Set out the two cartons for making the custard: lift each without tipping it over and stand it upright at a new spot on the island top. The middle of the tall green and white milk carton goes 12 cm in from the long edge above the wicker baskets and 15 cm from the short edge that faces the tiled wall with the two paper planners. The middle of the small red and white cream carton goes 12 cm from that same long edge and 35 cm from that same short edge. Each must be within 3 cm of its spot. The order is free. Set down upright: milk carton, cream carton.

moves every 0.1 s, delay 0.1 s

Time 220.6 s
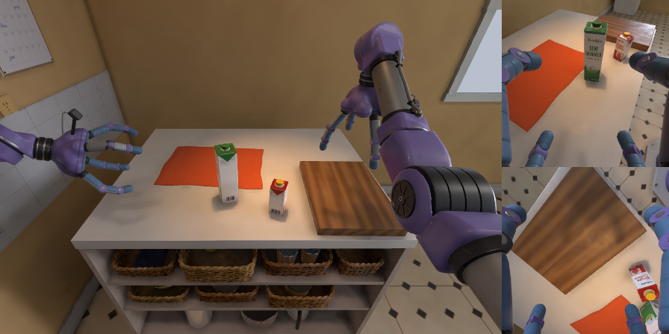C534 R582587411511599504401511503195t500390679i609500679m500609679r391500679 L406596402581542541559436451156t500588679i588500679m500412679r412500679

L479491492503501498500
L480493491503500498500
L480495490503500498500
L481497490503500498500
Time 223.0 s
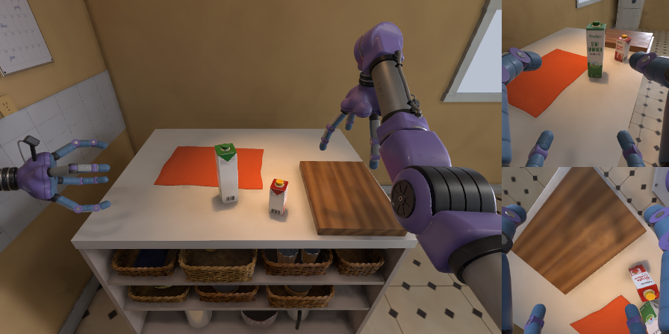C534 R582587411511599504401511503195t500390679i609500679m500609679r391500679 L389603393584527547552436444156t500588679i588500679m500412679r412500679

L589533551499514493500
L601533557499515493500
L612533562499516493500
L623532566499517492500
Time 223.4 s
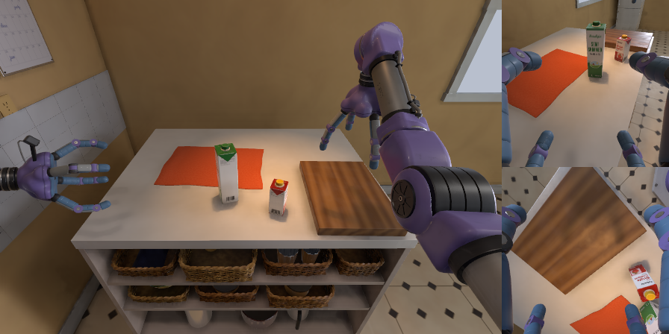C534 R582587411511599504401511503195t500390679i609500679m500609679r391500679 L389603393584527547552436444156t500588679i588500679m500412679r412500679

L633532571
L642530575498518492500
L650529578498519492500
L658528581
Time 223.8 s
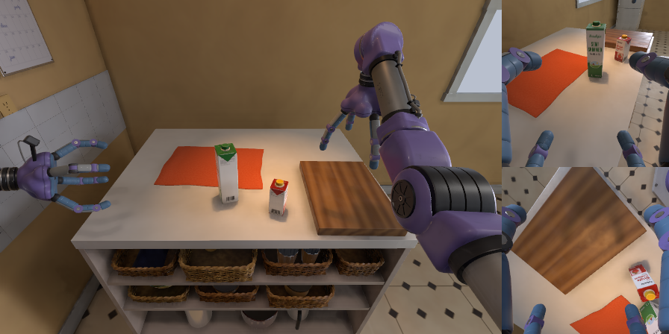C534 R582587411511599504401511503195t500390679i609500679m500609679r391500679 L389603393584527547552436444156t500588679i588500679m500412679r412500679

L665527584498520492500
L670526586
L674525587497521492500
L677524588
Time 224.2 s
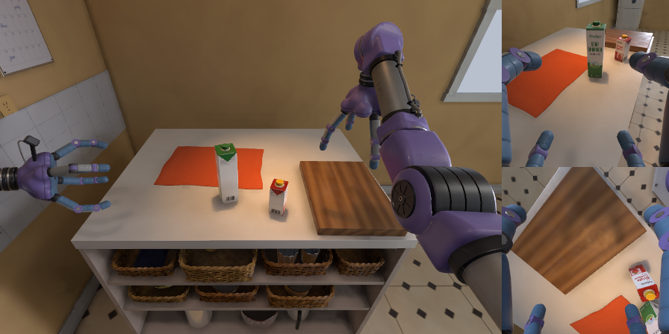C534 R582587411511599504401511503195t500390679i609500679m500609679r391500679 L389603393584527547552436444156t500588679i588500679m500412679r412500679

L679524589
hold
hold
L681524590
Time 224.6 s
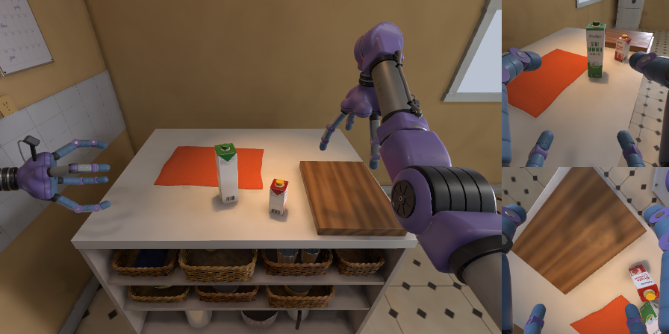C534 R582587411511599504401511503195t500390679i609500679m500609679r391500679 L389603393584527547552436444156t500588679i588500679m500412679r412500679

L686524592
L698525596
L713524600
L725524604
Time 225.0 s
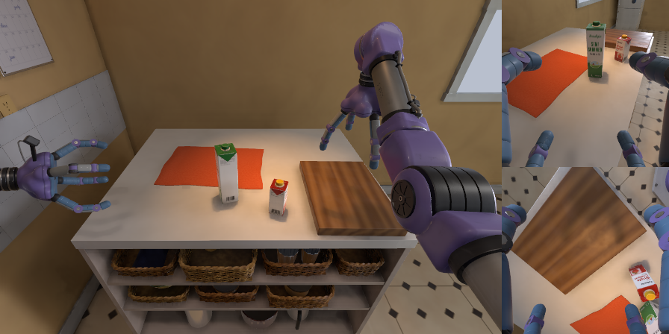C534 R582587411511599504401511503195t500390679i609500679m500609679r391500679 L389603393584527547552436444156t500588679i588500679m500412679r412500679

L731524606
L732524606
hold
hold
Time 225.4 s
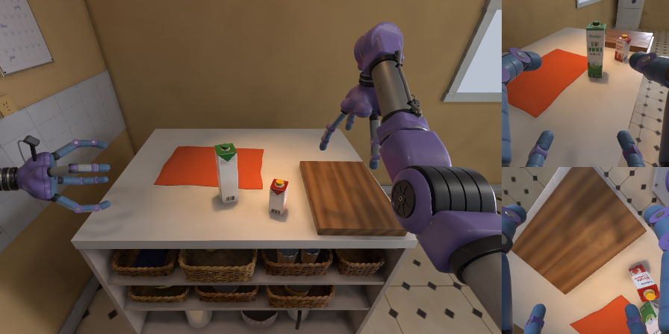C534 R582587411511599504401511503195t500390679i609500679m500609679r391500679 L389603393584527547552436444156t500588679i588500679m500412679r412500679

L730524605
L729524604
hold
hold
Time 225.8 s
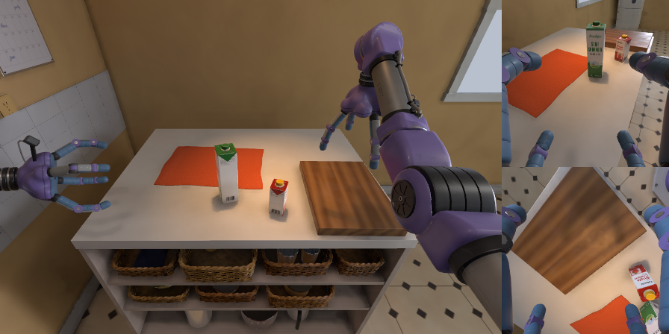C534 R582587411511599504401511503195t500390679i609500679m500609679r391500679 L389603393584527547552436444156t500588679i588500679m500412679r412500679

L500500500500500500500
hold
hold
hold
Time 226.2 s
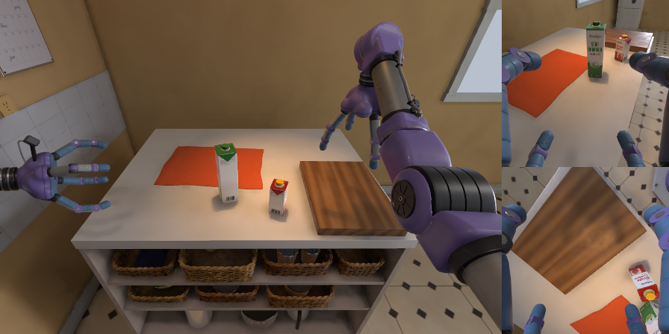C534 R582587411511599504401511503195t500390679i609500679m500609679r391500679 L389603393584527547552436444156t500588679i588500679m500412679r412500679

hold
L498498497506502503500
L497497496511504506500
L500500499513505507500
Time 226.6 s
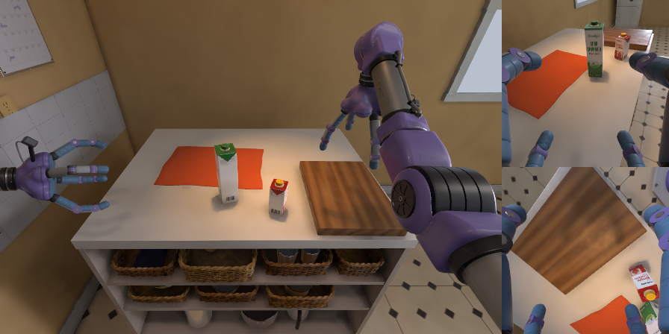C534 R582587411511599504401511503195t500390679i609500679m500609679r391500679 L388603392584527547553441439156t500588679i588500679m500412679r412500679

L505503503513505507500
L514507507512505506500
L520511510510504504500
L527511513504503499500
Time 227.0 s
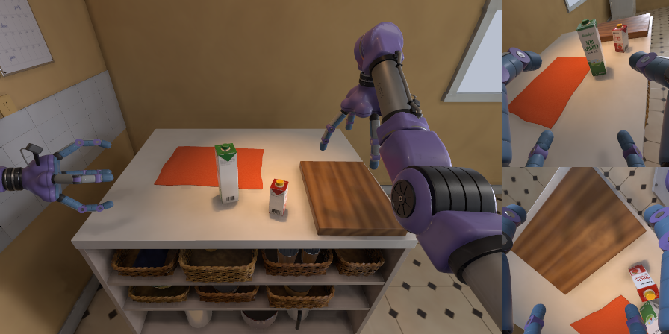C534 R582587411511599504401511503195t500390679i609500679m500609679r391500679 L392605394585527545553459426156t500588679i588500679m500412679r412500679

L531509516498502495500
L536507520495502493500
L541507523493502493500
L545505524492502495500
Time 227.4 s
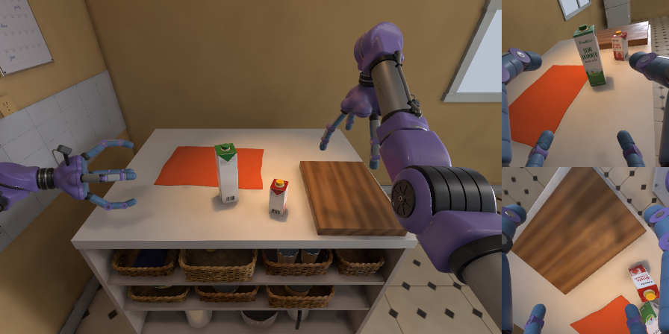C534 R582587411511599504401511503195t500390679i609500679m500609679r391500679 L406608401588522541547453425156t500588679i588500679m500412679r412500679

L546504524492502496500
L546502522492502496500
L546501521492502497500
L546500520492502498500
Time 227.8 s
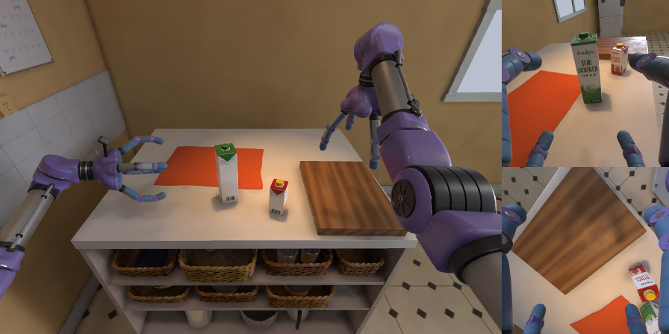C534 R582587411511599504401511503195t500390679i609500679m500609679r391500679 L427610411591521536540441430156t500588679i588500679m500412679r412500679

L545499519492502498500
L538498514493501499500
L529498509495501500500
L515499505497501500500
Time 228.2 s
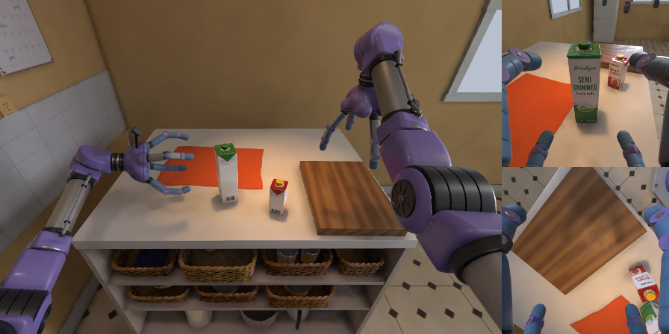C534 R582587411511599504401511503195t500390679i609500679m500609679r391500679 L444609418593522531537432436156t500588679i588500679m500412679r412500679

L505499502499500500500
hold
hold
L509507504500501500500
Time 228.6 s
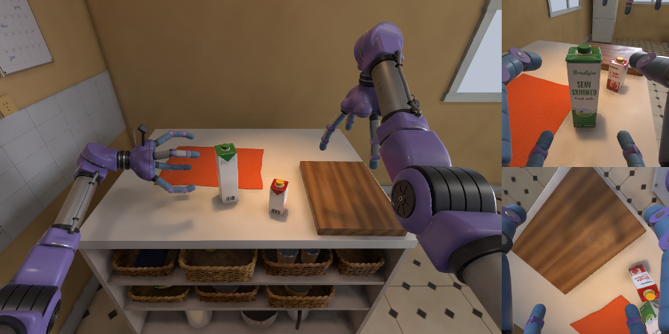C534 R582587411511599504401511503195t500390679i609500679m500609679r391500679 L447609418593522530537431437156t500588679i588500679m500412679r412500679

L521513509
L533516513500501500500
L539517514
L543518513
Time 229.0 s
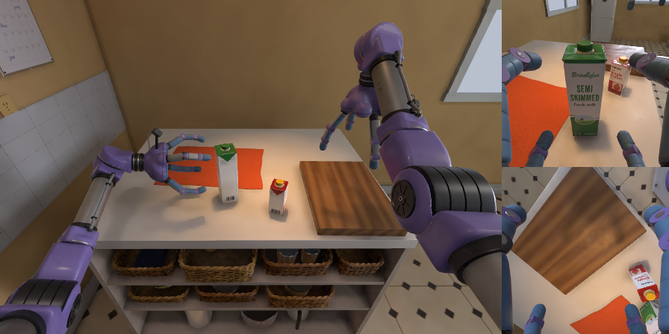C534 R582587411511599504401511503195t500390679i609500679m500609679r391500679 L458614422593522528535431437156t500588679i588500679m500412679r412500679

L541515512
L532511510
L521507507
L510503503
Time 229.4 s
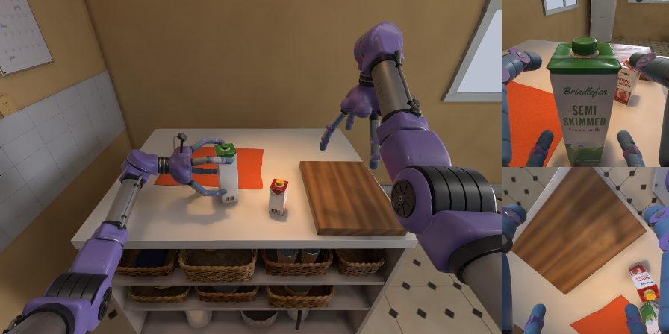C534 R582587411511599504401511503195t500390679i609500679m500609679r391500679 L473620427593522528535431437156t500588679i588500679m500412679r412500679

hold
hold
hold
L501500500t500493500i494500500m500507500r507500500
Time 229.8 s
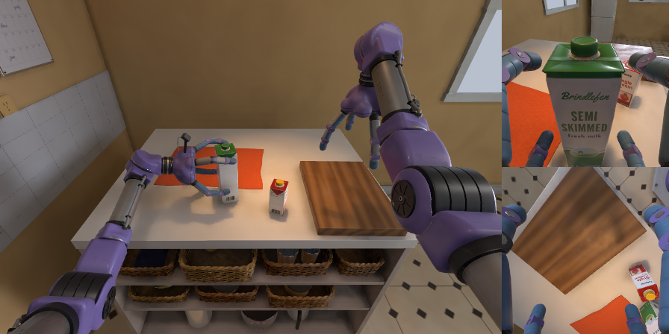C534 R582587411511599504401511503195t500390679i609500679m500609679r391500679 L475621428593522528536431437156t500588679i588500679m500412679r412500679

L502500501t500487500i487500500m500513500r513500500
Li487500500m500513500r513500500
Lt500493500i488500500m500513500r513500500
Lt500497500i488500500m500512500r512500500
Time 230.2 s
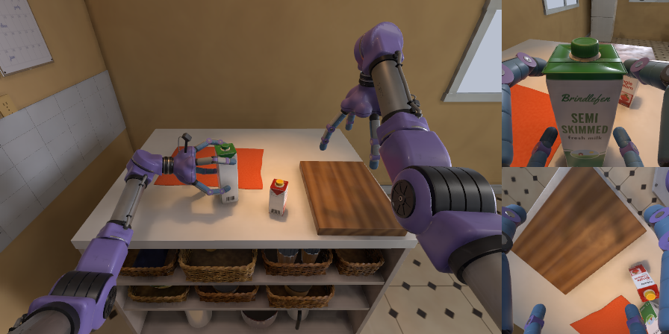C534 R582587411511599504401511503195t500390679i609500679m500609679r391500679 L475621428593522528536431437132t500576679i576500679m500425679r425500679

Lt500497500i488500500m500512500r512500500
Lt500494500i488500500m500512500r512500500
Lt500489500i488500500m500512500r512500500
Lt500488500i495500500m500505500r505500500
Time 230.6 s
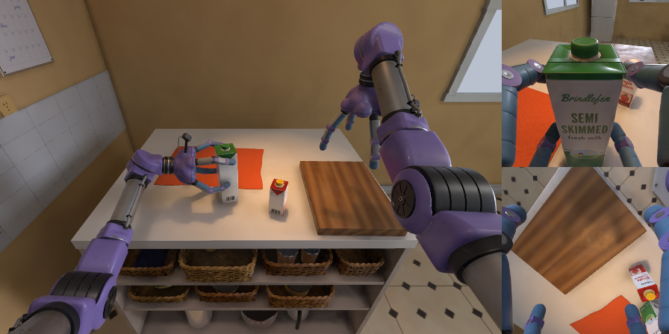C534 R582587411511599504401511503195t500390679i609500679m500609679r391500679 L475621428593522529536431437112t500570679i562500679m500439679r439500679

Lt500488500i501500500m500499500r499500500
L500500499t500501500i498500500m499502500r502499500
Lt500496498i486501497m499514497r514499497
Lt500485496i470501492m499530492r529500492
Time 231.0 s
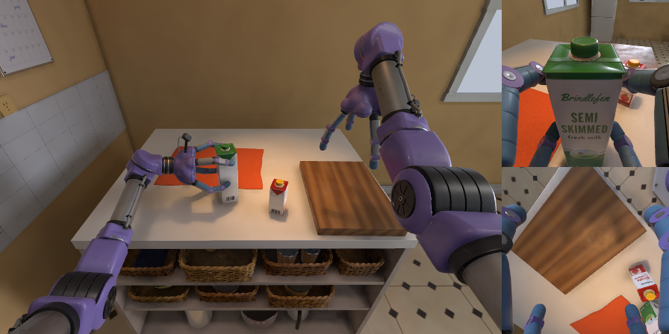C534 R582587411511599504401511503195t500390679i609500679m500609679r391500679 L475621428593523529536431437102t500561679i560499679m501440679r441500679

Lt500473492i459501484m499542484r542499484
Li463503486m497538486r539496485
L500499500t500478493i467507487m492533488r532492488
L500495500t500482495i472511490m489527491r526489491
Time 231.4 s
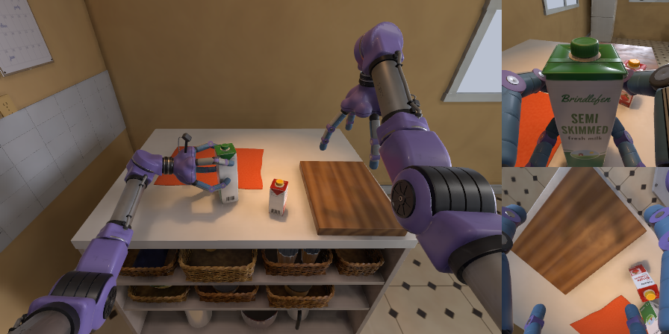C534 R582587411511599504401511503195t500390679i609500679m500609679r391500679 L475621428593522529536431437088t500556677i551493677m507449677r450507677

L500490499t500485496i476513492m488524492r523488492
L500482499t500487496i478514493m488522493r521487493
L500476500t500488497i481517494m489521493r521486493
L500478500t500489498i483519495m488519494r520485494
